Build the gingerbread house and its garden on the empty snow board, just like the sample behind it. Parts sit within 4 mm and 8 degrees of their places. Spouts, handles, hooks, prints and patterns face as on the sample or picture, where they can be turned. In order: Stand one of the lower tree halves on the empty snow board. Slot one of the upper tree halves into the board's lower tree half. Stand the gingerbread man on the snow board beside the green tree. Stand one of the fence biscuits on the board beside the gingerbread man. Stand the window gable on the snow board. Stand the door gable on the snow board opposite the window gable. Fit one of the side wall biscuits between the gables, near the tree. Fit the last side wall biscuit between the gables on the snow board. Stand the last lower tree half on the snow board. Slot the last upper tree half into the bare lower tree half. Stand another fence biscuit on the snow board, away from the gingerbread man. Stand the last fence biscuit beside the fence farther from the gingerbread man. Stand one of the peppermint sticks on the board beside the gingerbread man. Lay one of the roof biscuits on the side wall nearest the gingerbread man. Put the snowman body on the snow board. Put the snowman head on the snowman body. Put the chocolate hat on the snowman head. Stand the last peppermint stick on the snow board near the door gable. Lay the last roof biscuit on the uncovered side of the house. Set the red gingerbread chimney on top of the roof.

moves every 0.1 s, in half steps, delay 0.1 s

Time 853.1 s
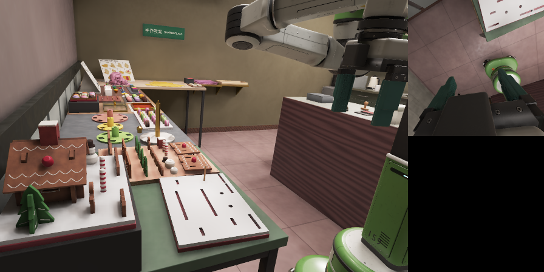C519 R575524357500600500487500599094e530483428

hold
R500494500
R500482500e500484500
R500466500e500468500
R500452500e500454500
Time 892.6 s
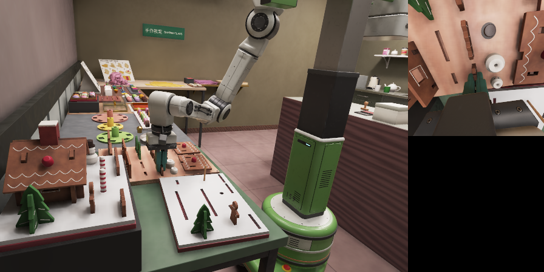C519 R474601446500600500594500535007e529558510

Re531510466
R500500500e526508469
Re522508472
Re521506475
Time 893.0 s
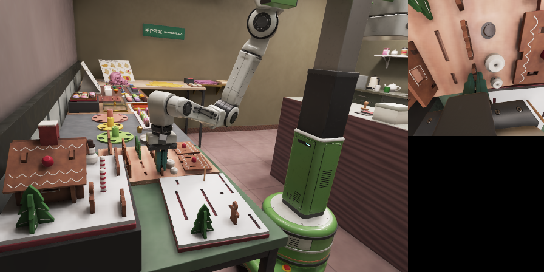C519 R474601446500600500594500535007e534560503

Re517504477
Re516502480
Re514502480
Re512502483
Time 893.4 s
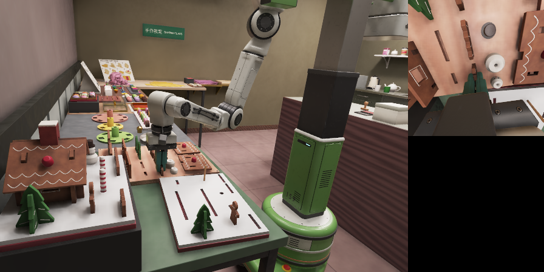C519 R474601446500600500594500535007e537560500

Re510502483
hold
Re511500485
hold
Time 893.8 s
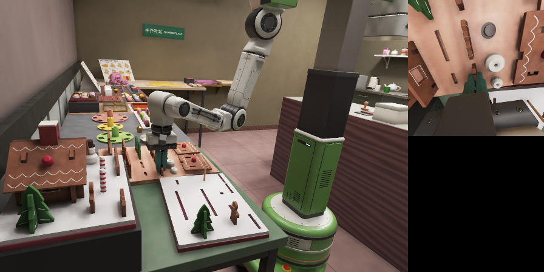C519 R474601446500600500594500535007e540561496

Re510500483
hold
Re509500486
hold
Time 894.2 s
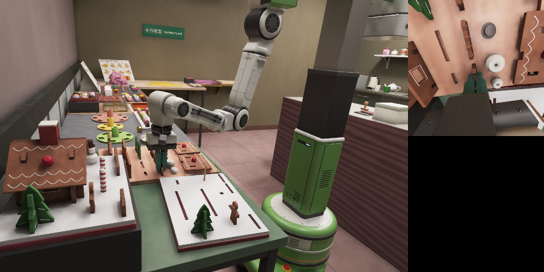C519 R474601446500600500594500535007e542561493

Re509500484
hold
Re509500484
hold
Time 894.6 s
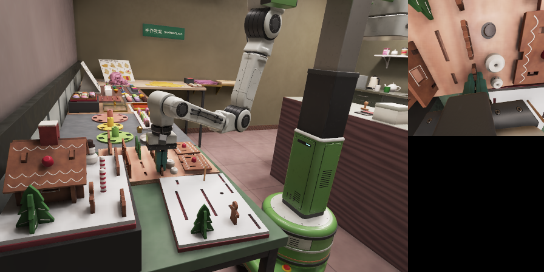C519 R474601446500600500594500535007e544561491

Re509498484
hold
Re510498481
hold
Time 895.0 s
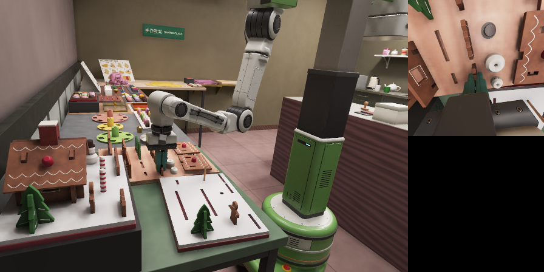C519 R474601446500600500594500535007e545560489

Re510496481
Re511496479
Re511496477
Re511496477
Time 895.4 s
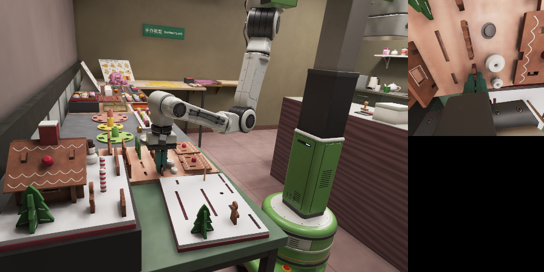C519 R474601446500600500594500535007e547560485

R500496500e511496477
R502476500e505494478
R504456499
R515454486
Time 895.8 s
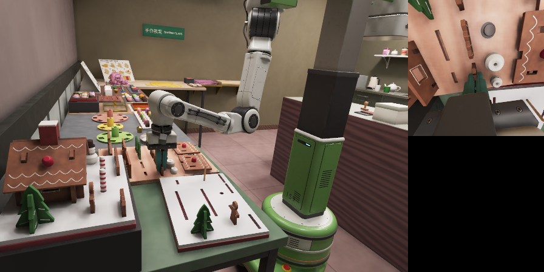C519 R474598446500600500594500535007e549559480

R525464476
R532468468e517494476
R540472462500502500500e535488455
R561482445e549488456
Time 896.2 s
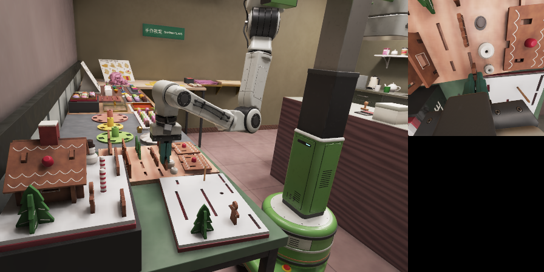C519 R479591442499600500594501535007e551558477

R576490431502502500500e554490467
R581492426502504500500e551490474
R583492423e548490476
R583492423500502498500
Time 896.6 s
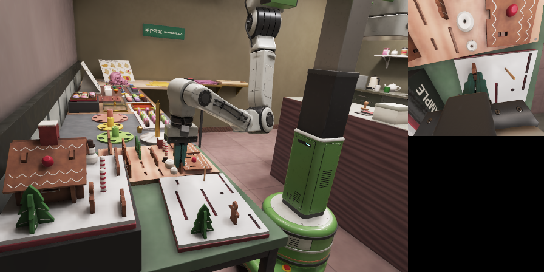C519 R493588429499600500594500533007e561556470

R581492426500502498500
R581490426500504500500
R581490424
R581490424500502500500
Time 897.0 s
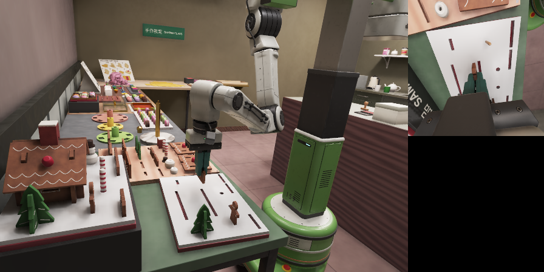C519 R510586413500600500595500531007e570554466

R581492424498502499500
R581492426498504499500
R581494426
R579498426500502500500
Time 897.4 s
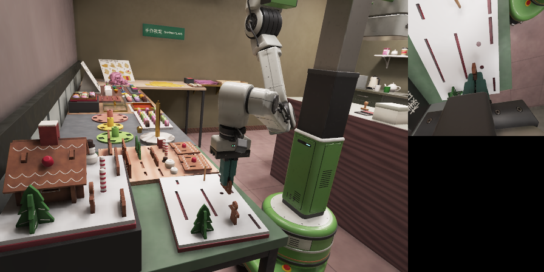C519 R527585397500600500596500529007e578549460

R571510434500502500500
R551530453500502500500
R529548473
R514552489
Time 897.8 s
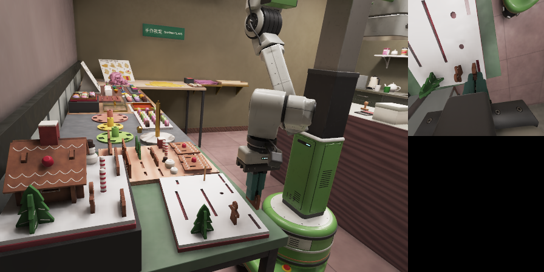C519 R542587384500600500596500528007e583544455

R505544497
R500524500
hold
hold
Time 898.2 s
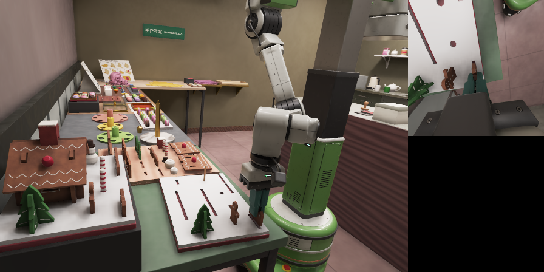C519 R544596382500600500596500527007e583545456

R500500502
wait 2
R500504500
R500508500500502500500
R500508500
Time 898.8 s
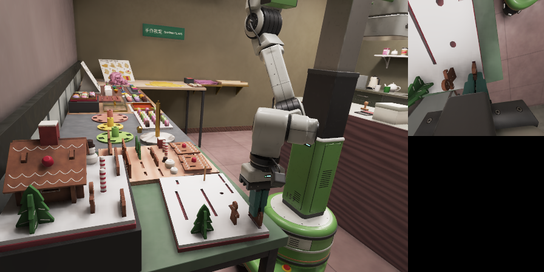C519 R544596382500600500596500527007e583546456

R500508500
R500508500
R500508500
R500504500
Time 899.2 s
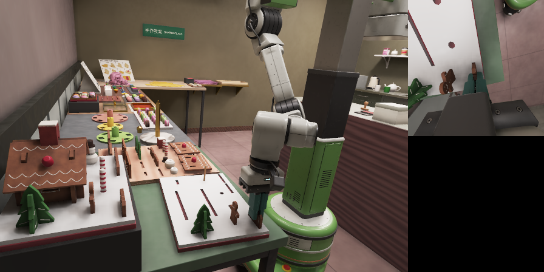C519 R544599382500600500596500527007e582546456

R500502500
hold
hold
R500500500500500500514
hold
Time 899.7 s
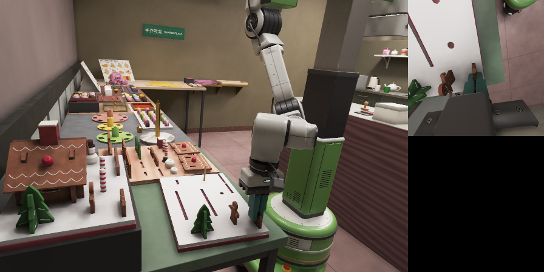C519 R544599382500600500596500527007e582546456

hold
hold
hold
hold
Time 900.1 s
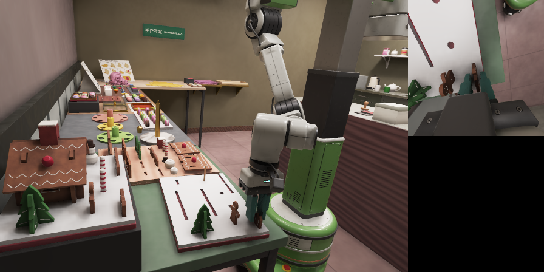C519 R544599382500600500596500527021e582546456

R500498500
R500480502
R499456502
R483432508
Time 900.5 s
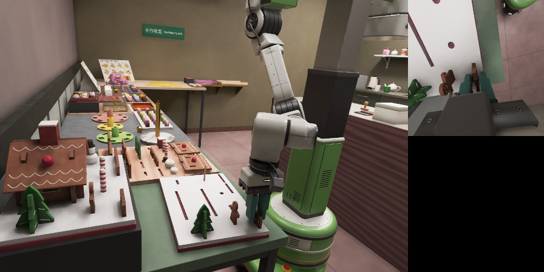C519 R543598382500600500596500527021e582546456

R463420519500498500500
R438436535
R418462546500498500500
R404480553502498500500
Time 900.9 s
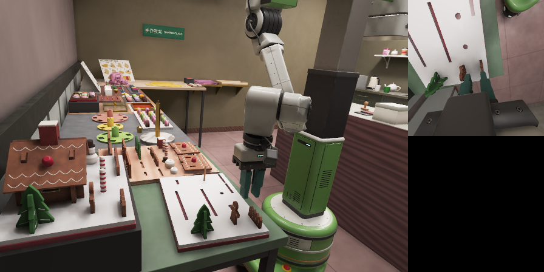C519 R536584386500600499596500527021e581545454

R402484554
R402484554500498500500
R402484554
R401484552500498502500
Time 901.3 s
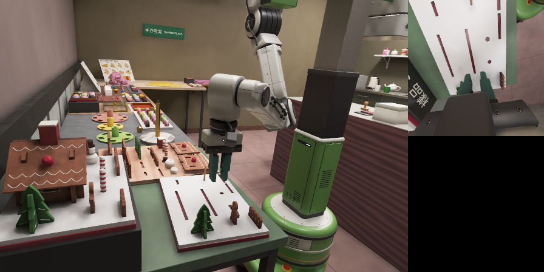C519 R516580397501600500596499529021e572546453

R403486551500496502500
R403484551
R402484554500498500500e446484480
R402484554e451472468
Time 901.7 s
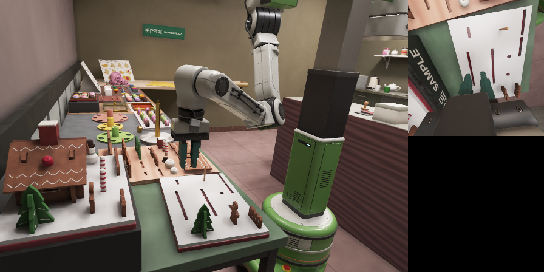C519 R493576409500600500595500531021e558545450

R402486554500498500500e453462458
R402484554e450454452
R403484551500498502500e444446452
R403484551e437442457
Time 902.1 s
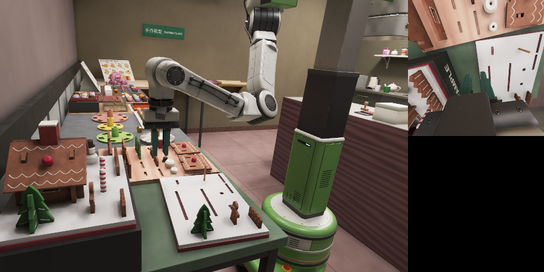C519 R472573421501600499595499532021e548535441

R404484553502498501500e426450474
R404484553500496502500e417462495
R402484554
R401486552500498502500
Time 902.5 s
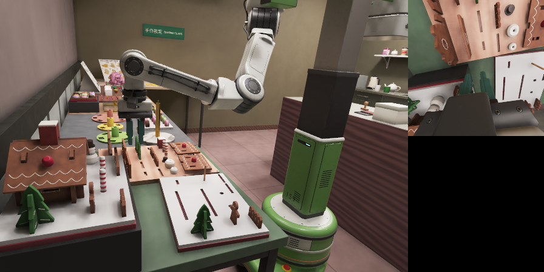C519 R454570430500600500594500534021e535528438

R405490551
R431508537500498500500
R460530522
R485530508
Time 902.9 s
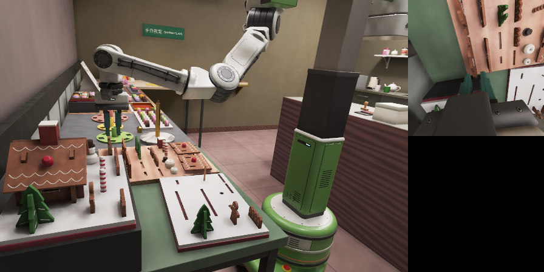C519 R435570441501600500594499535021e516522443

R497514503
hold
hold
R502512500
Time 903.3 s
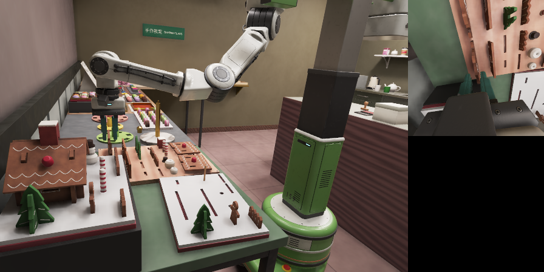C519 R433573441500600500594500535021e516522444

R500526500
R500536502
R500536502
R502534500
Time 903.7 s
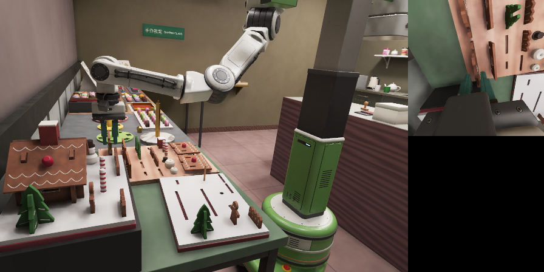C519 R433578441500600500594500535021e516524445

R500530498
R500518500
hold
hold
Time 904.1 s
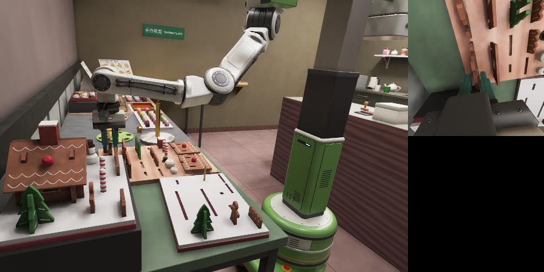C519 R433584441500600500594500535021e516526446

R500498500500500500487
hold
hold
hold
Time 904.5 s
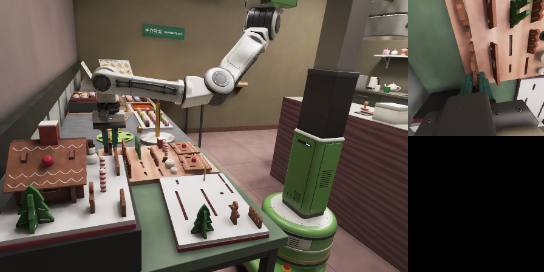C519 R433584441500600500594500535012e516526446

hold
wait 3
R500476500
R500450500
R500418500
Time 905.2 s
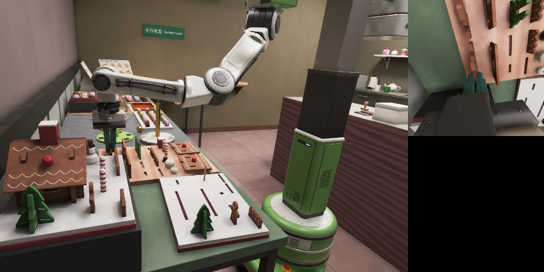C519 R433581441500600500594500535007e516524445

R500400502
R500388500
R504388499500500500500e492446465
R512392491e503430450
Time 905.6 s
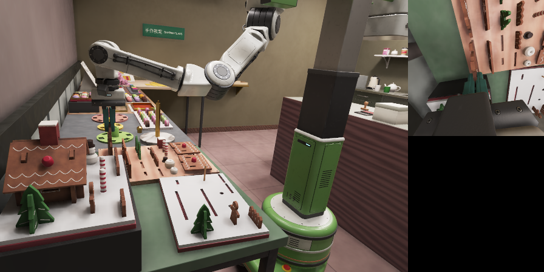C519 R433563441500600500594500535007e515519442

R528402479e519422442
R553440461500502500500e549438439
R576484445500504500500e580456438
R586520439502504500500e594468443
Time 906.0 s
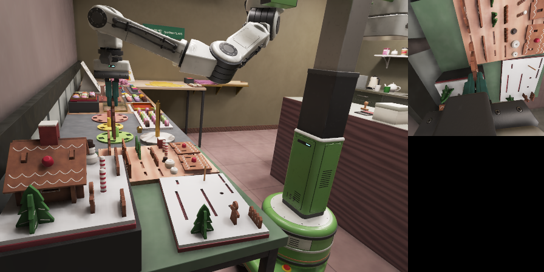C519 R439544437500600499594501534007e519505431

R585536441e595482457
R585544441502502500500e591506475
R585544441500504500500e587520486
R585544441500504498500
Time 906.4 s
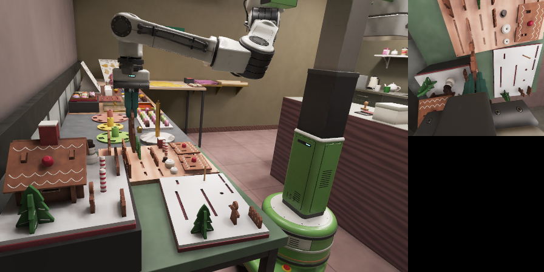C519 R457550425500600500595500532007e539502422

R583544442
R583544442500504500500
R582544440
R582544440500504500500
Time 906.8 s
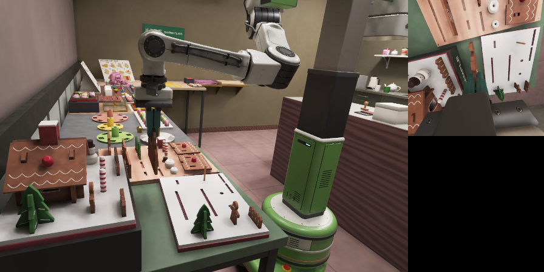C519 R477561411500600500596500529007e561509421

R581544442
R571546451500502500500e554512510
R554548461500502500500e539510509
R532552478
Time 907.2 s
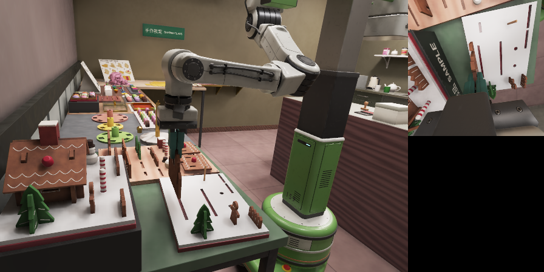C519 R491570400500600500596500528007e571511423

R512548491
R502530500
hold
hold
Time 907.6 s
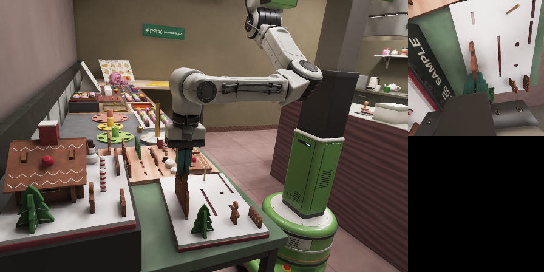C519 R495579397500600500596500527007e573514425

hold
R500500500500500498500
R500504502
R500508502
R500508502
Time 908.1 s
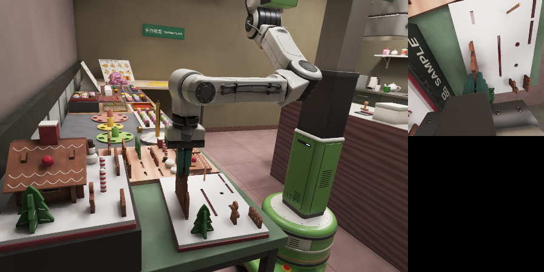C519 R495580398501600500596499527007e573515425

R500508500
R500508500
R500506500
R500504500
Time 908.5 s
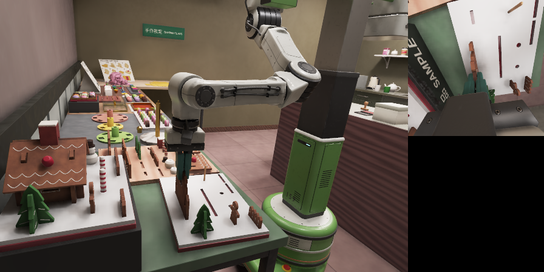C519 R495582398500600500596500527007e572515426

hold
hold
hold
R500500502500500500514
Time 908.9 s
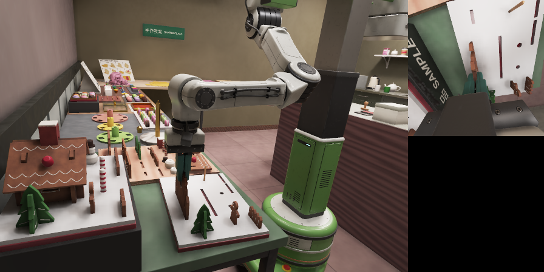C519 R495582397501600500596500527007e572516426

hold
hold
hold
hold
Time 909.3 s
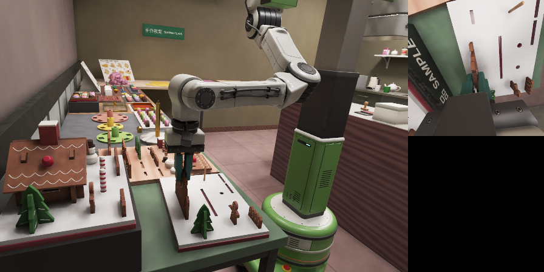C519 R495582398500600500596500527018e572516426

hold
R500488500
R500468500
R493450506
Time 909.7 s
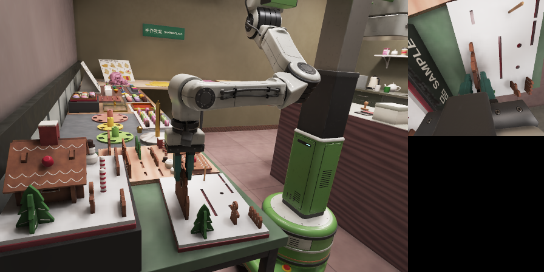C519 R495581398501600500596499527021e573515425

R479438523
R459446544
R441470563500498500500
R429490574e444502497
